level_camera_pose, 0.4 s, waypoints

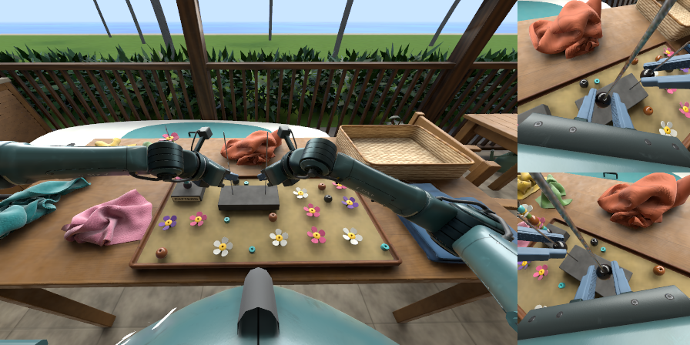R 22 352 391, -46 70 54, 76 0 65, 28. L -88 352 391, 46 69 56, 77 0 -63, 27. Base. Head 0 41. Camera 482, 0 66 75, 100 0 0
R506588348454570554576500565028 L478588348546569556577500437027 B500500500 E500500

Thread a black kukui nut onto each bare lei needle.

R506604348454570554576500565025 L478604348546569556577500436026
